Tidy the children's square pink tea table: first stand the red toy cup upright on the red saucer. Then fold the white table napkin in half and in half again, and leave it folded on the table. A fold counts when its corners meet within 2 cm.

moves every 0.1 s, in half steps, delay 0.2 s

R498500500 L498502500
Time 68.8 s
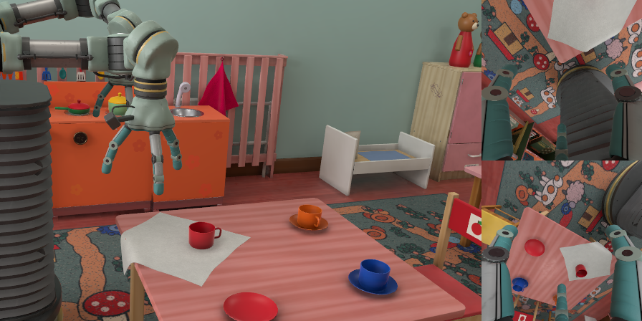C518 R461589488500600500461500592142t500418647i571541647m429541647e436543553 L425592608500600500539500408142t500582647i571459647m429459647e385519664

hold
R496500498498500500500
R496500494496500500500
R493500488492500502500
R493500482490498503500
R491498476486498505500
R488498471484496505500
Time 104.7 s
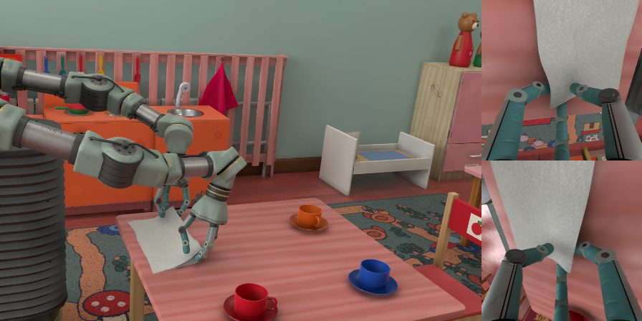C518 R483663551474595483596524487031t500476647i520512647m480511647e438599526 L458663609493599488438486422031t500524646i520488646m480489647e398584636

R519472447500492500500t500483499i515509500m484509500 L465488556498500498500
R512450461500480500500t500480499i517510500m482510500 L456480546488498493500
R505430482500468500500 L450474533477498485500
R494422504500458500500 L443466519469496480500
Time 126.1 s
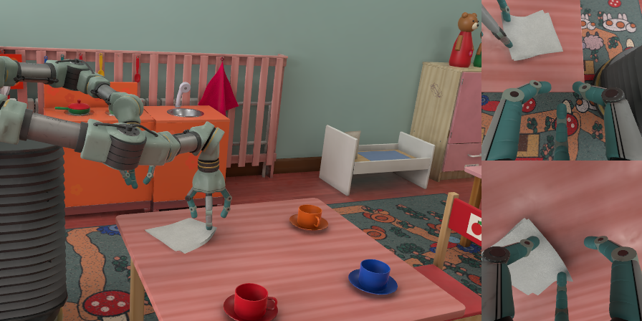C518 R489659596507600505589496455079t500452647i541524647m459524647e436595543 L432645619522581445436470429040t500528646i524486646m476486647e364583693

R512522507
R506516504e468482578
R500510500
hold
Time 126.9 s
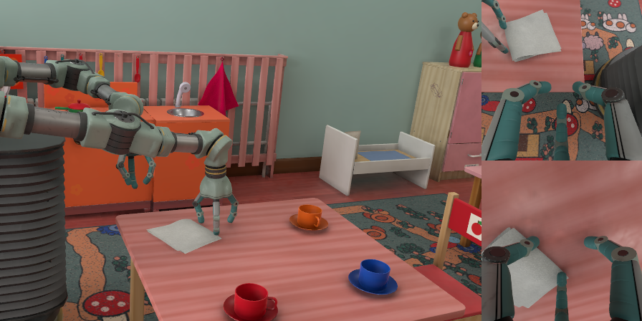C518 R494664599507600505589496455079t500452647i541524647m459524647e430592562 L432645619522581445436470429040t500528646i524486646m476486647e364583693

R488464495e530504430
R481460485500502496500e540512396
R471468478500502492500
R463480474497502488500
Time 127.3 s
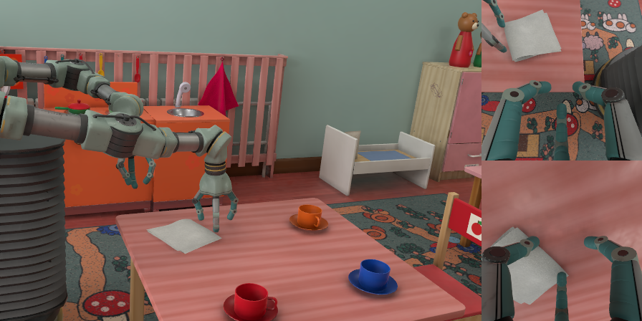C518 R494661600508600505589495455079t500452647i541524647m459524647e432593557 L432644619522581445436470430040t500528646i524486646m476486647e364583693

R459492474497502484500
R457506476495502482500
R465524480493502484500
R475534489491500488500
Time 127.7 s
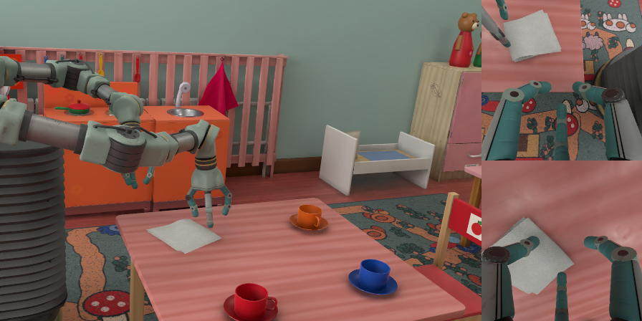C518 R489657596515599503588488454079t500452647i541524647m459524647e437596539 L432645619522581445436470429040t500528646i524486646m476486647e364583693

R488532497494498492500
R496524500498492498500
R500514502502488502500
R502510502506486504500
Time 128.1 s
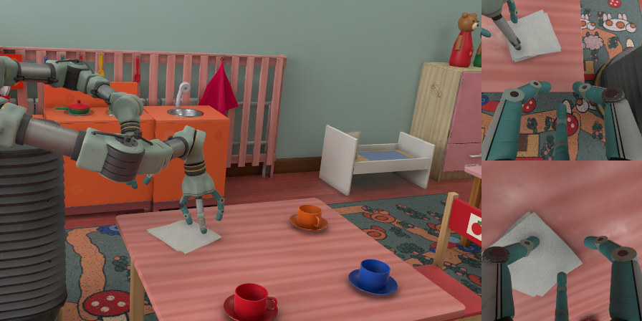C518 R485662594521598499587481454079t500452646i541524647m459524647e437599533 L432645619522581445436470429040t500528646i524486646m476486647e364583693

R502510502506486504500
R502508502506486504500t500498501
R502508502504486504500
R502508502504484504500
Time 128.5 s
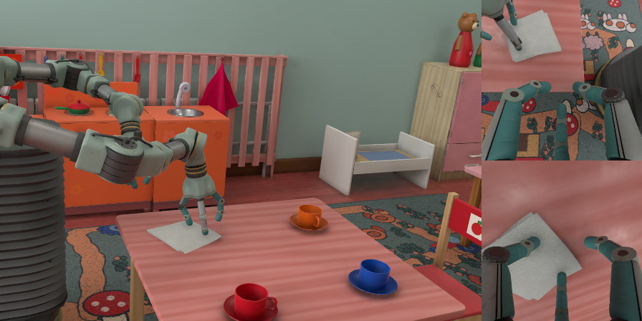C518 R486663594519598504590484460079t500453646i541524647m459524647e437600533 L432644619522581445436470429040t500528646i524486646m476486647e364583692

R502508504504484504500t500497500
R502508504504484504500
R500508504504486504500
R500508504504486502500
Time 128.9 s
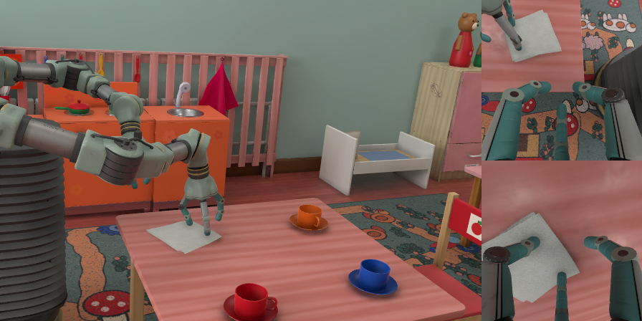C518 R486663595516598508594487467079t500453647i541524647m459524647e437601533 L432645619522581445436470429040t500528646i524486646m476486647e364583692

R500508502502488502500t500497501
hold
hold
hold
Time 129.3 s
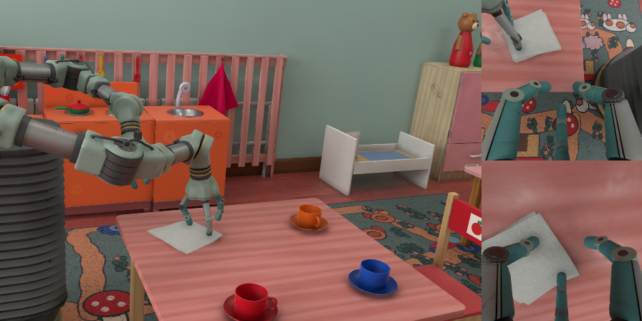C518 R487663596514598511596490474080t500452647i541524647m458524647e437601533 L432644619522581445436470429040t500528646i524486646m476486647e364583692

hold
R498484500
R496462498
R490432495t500498500
R479414489500500500500t500501500
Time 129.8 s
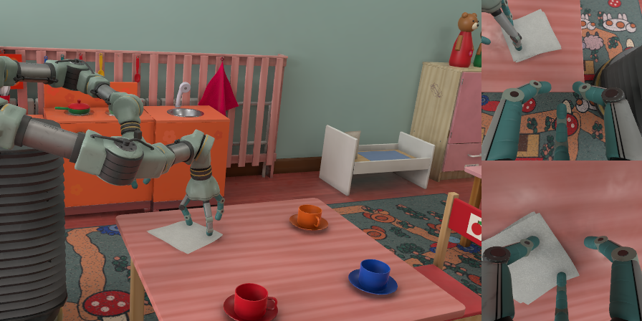C518 R487663596513599511596490475080t500452647i541524647m458524647e437601533 L432645619522581445436470429040t500528646i524486646m476486647e364583692

R457408474494500506500t500502499
R434416459491500513500
R415424446487500517500
R407432441485500519500
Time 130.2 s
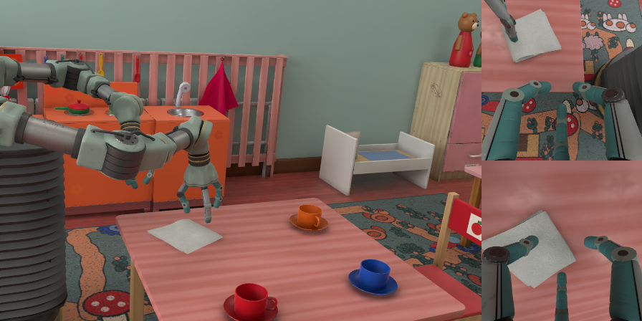C518 R484651595513599510596490475080t500451647i541524647m458524647e439595529 L432644619522581445436470429040t500528646i524486646m476486647e364583693

R411444445487500517500
R425454454489500515500
R452472469493502510500
hold
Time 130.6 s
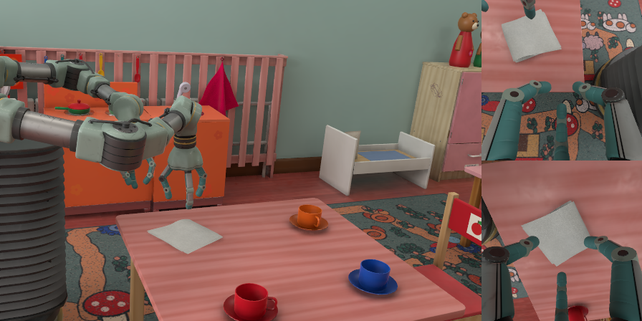C518 R470640586504600503597496475080t500452646i541524647m458524647e441587519 L432644619522581445436470429040t500528646i524486646m476486647e364583693

hold
R496500498
hold
hold
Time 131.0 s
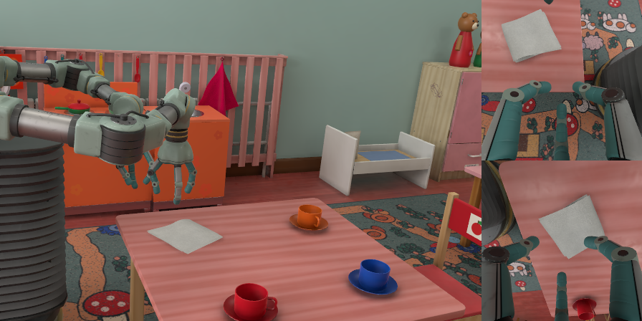C518 R464636582500600500597500475080t500452646i541524647m458524647e441583515 L432645619522581445436470429040t500528646i524486646m476486647e364583692

R508506494498490498500
R517512487498482496500
R531520478496470494500
R539524472496464492500
R544526468496458492500
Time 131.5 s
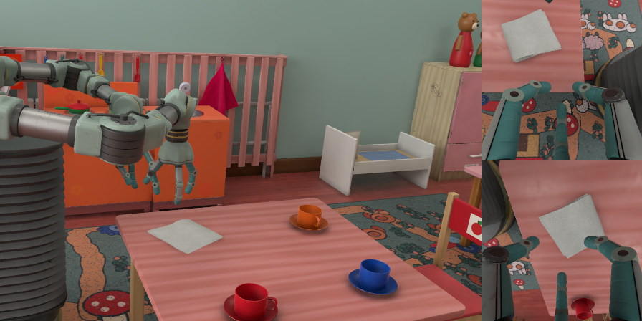C518 R465636581501600499598499478080t500452646i541524647m458524647e441583515 L432645619522581445436470429040t500528646i524486646m476486647e364583692

R546528465495456490500
R546528465495456490500
R546530465495456490500
R546528465495456490500
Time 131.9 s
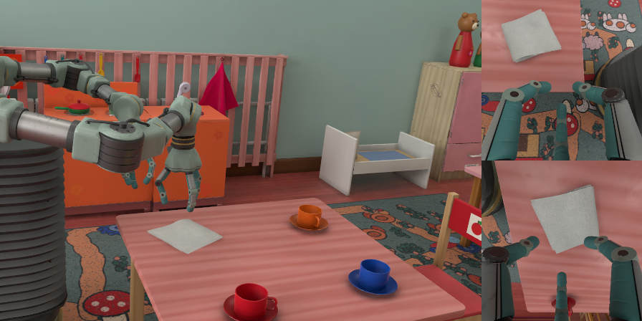C518 R472640577505600498600495500080t500452646i541524647m458524647e440587514 L432645619522581445436470429040t500528646i524486646m476486647e364583692

R546528465493456490500
R544530468493456490500
R540532470493456490500
R535540474496462492500
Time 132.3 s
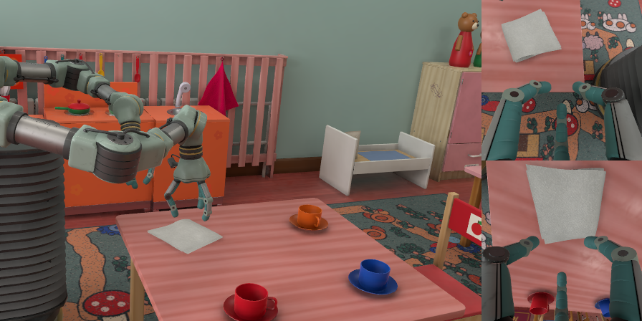C518 R480645571510599497597491524080t500452646i541524647m458524647e439592511 L432645619522581445436470429040t500528646i524486646m476486647e364583692

R527546479498472492500
R519554485498482496500
R511556489
R504542496
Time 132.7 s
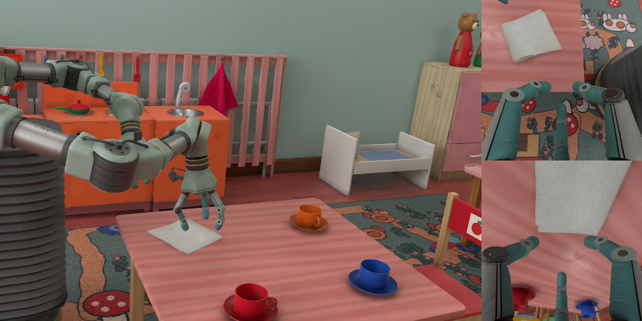C518 R486650567515599497589487544080t500452646i541524647m458524647e438597510 L432644619522581445436470429040t500528646i524486646m476486647e364583692

hold
hold
hold
R498502500
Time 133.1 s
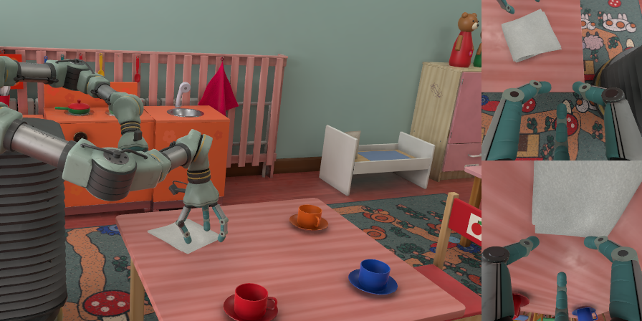C518 R488657566516599497587487548080t500452646i541524647m458524647e437601510 L433645619522581445436470429040t500528646i524486646m476486647e364583692

hold
R498508500
R498516500
R498526500500502500500
R498532500
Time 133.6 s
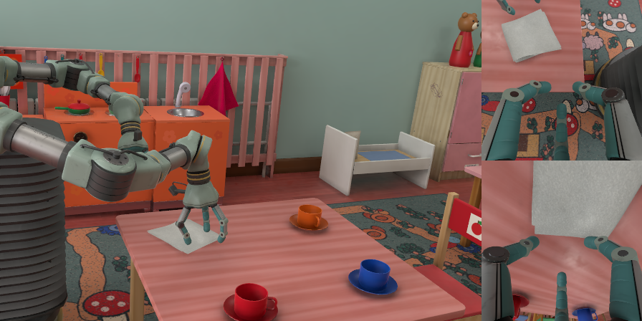C518 R488658566516599497587487548080t500452646i541524647m458524647e437601510 L432645619522581445436470429040t500528646i524486646m476486647e364583692

R498530498
R498528498
R500520500
R500512500
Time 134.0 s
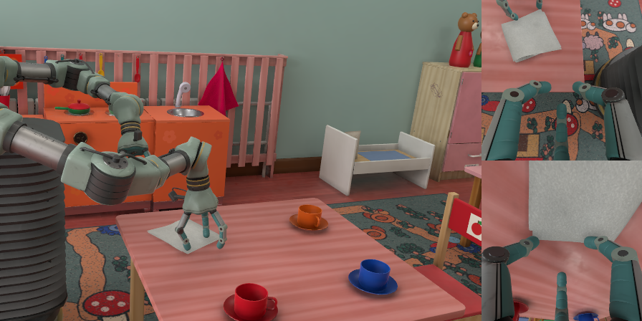C518 R488663566516599497587487547080t500452646i541524647m458524647e436603511 L432645619522581445436470429040t500528646i524486646m476486647e364583692

hold
hold
R502506498500502498500t500499501i502501500m498501500
R504504498500506498500t500496501i504502500m496502500
R506504498500508498500t500495501
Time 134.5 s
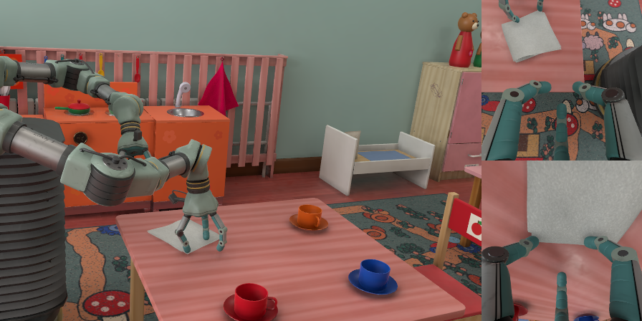C518 R488664566516599497587488547080t500451646i541524647m458524647e436604511 L432644619522581445436470429040t500528646i524486646m476486647e364583692

R506506498500510498500t500495501i504502500m497502500
R506506498500510500500t500494500i503502500m497502500
R506506498500510500500t500494500
Rt500494500
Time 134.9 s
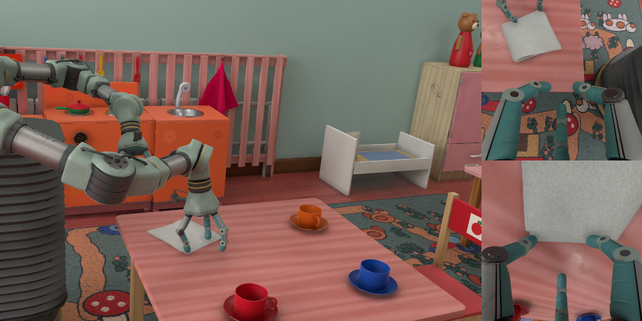C518 R489664566516599496589488544088t500448647i545526647m455526647e436604512 L432645619522581445436470429040t500528646i524486646m476486647e364583692

R502506498500504498500
Ri501500500
hold
R498506498
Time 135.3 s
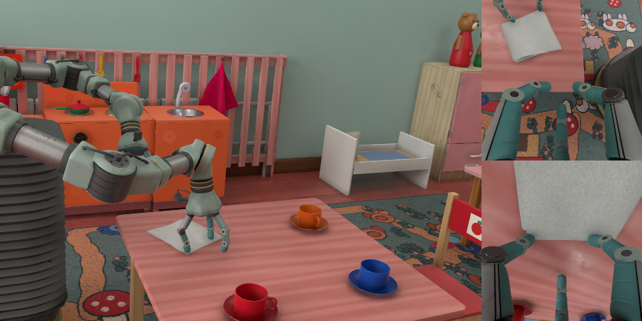C518 R490664566515599495591488541093t500444647i547527647m453527647e436603514 L432645619522581445436470429040t500528646i524486646m476486647e364583692

Rt500498500
R498508498498500500500
R498510500496500502500
R500510500494502504500t500496500i502501500m498501500
R502510500
R502508500496504500500t500494500i503502500m497502500
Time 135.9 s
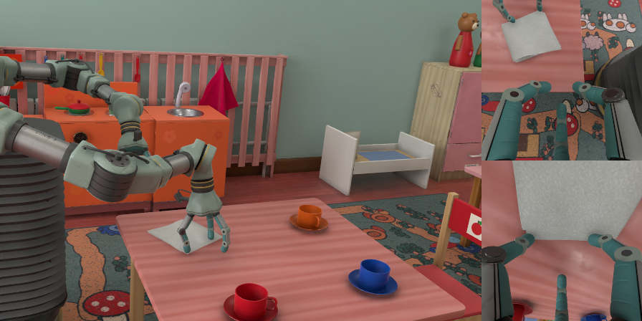C518 R490664566514599494591490540094t500444647i547527647m453527647e436603515 L432644619522581445436470429040t500528646i524486646m476486647e364583692

R504508498498504498500t500494500i503502500
R506508498500506498500t500493499i506504500m496502500
R506508498500506500500t500494499i506505500
R504506498500506500500i506505500
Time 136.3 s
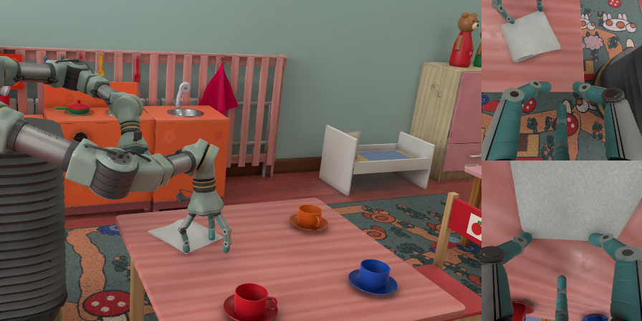C518 R490664566513599492592491539100t500440647i549527646m450529647e437603517 L432644619522581445436470429040t500528646i524486646m476486647e364583692

R502506498
Ri504504500
Rt500499501i503504500
Rt500500501
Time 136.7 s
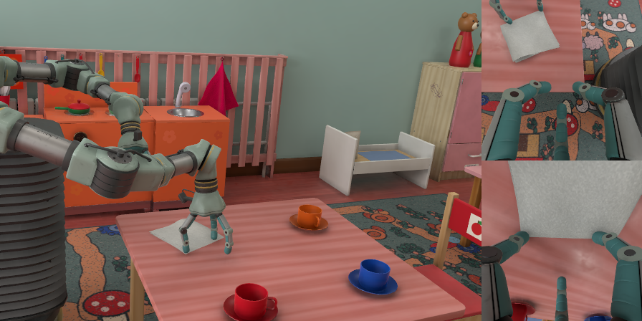C518 R491664566512599492593491536108t500436646i554530647m448530647e437603518 L432644619522581445436470429040t500528646i524486646m476486647e364583692

Rt500501501
Rt500502500
Rt500505500i497499500m504498500
R498504500t500509500i491495500m509495500
R498486500t500512501i487493501m512493500
R498462498t500509501i490494501m508495500
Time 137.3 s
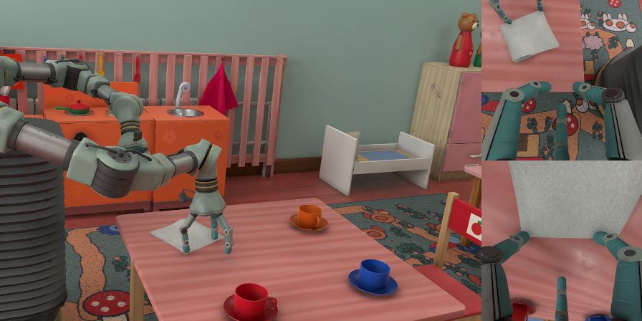C518 R491664566512599492593492536108t500437646i554531647m448530647e437602518 L432644619522581445436470429040t500528646i524486646m476486647e364583692

R496436500t500505500i495497500m504498500
R488418503t500492499i509505499m489506499
R466418508502500502500
R464442508502500504500t500493500m490506500
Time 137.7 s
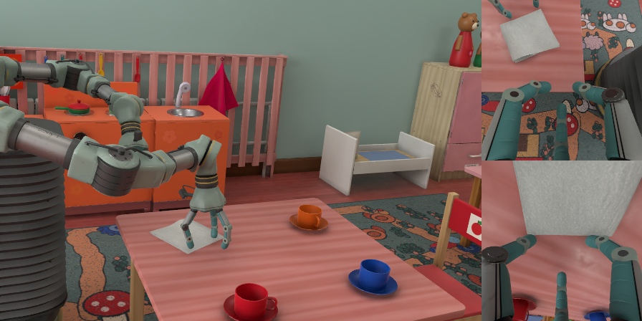C518 R491660566513599491593491536084t500447647i543525647m458524647e438600517 L433645619522581445436470429040t500528646i524486646m476486647e364583692

R472468505
Rm499501500
hold
hold
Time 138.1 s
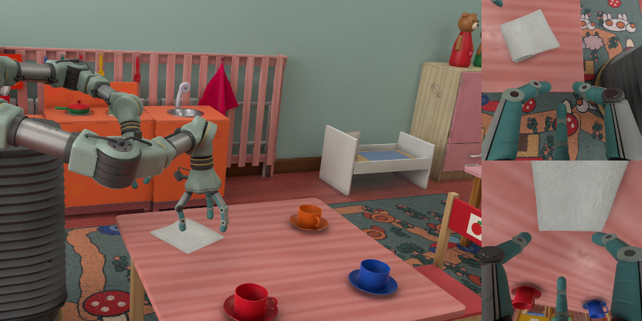C518 R487649567512599492593492536106t500439647i552530646m447530647e439595514 L432644619522581445436470429040t500528646i524486646m476486647e364583692

R478490503502500502500
R456478510504500504500
R427464516506500508500
R407452521507500510500
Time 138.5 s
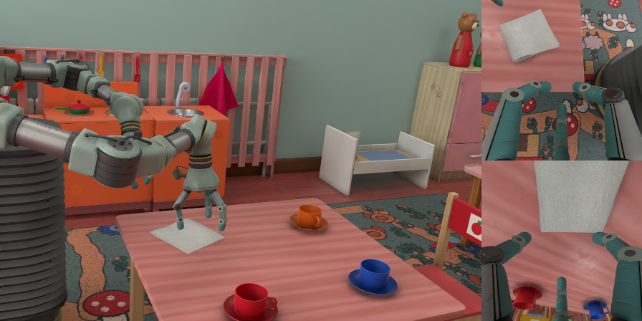C518 R485648567511599493593493536106t500439647i553531646m447530647e439595514 L432645619522581445436470429040t500528646i524486646m476486647e364583692

R393446524507500512500
R389446526507500514500
R401452523507500514500
R417462518507500512500
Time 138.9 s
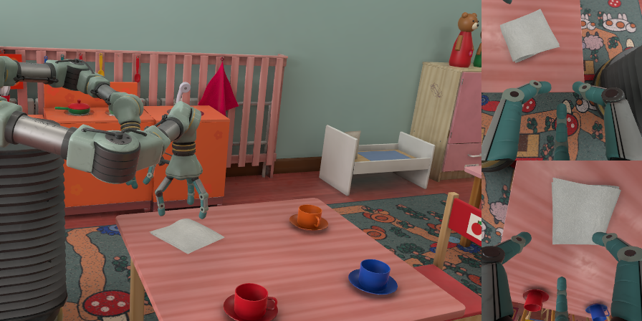C518 R471641571506600497593495536106t500439647i553531646m447530647e439590509 L432644619522581445436470429040t500528646i524486646m476486647e364583693

R447476511
hold
hold
hold
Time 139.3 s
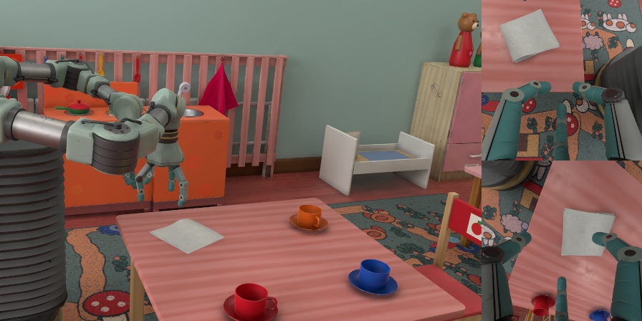C518 R458635574501600500593499536106t500439647i553531646m447530646e440585506 L432644619522581445436470429040t500528646i524486646m476486647e364583692

R498500500
hold
hold
hold
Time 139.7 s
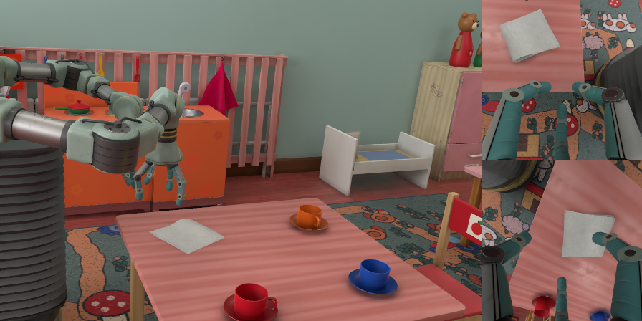C518 R458634574500600500593500536106t500439647i553531646m447530646e440584506 L432645619522581445436470429040t500528646i524486646m476486647e364583692

hold
hold
hold
hold
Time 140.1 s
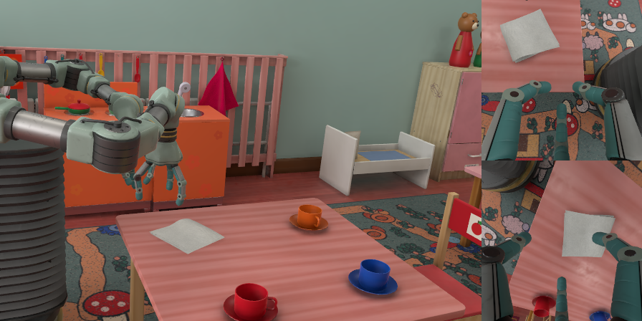C518 R458634574500600500593500536106t500439647i553531646m447530646e440584506 L432645619522581445436470429040t500528646i524486646m476486647e364583692

done
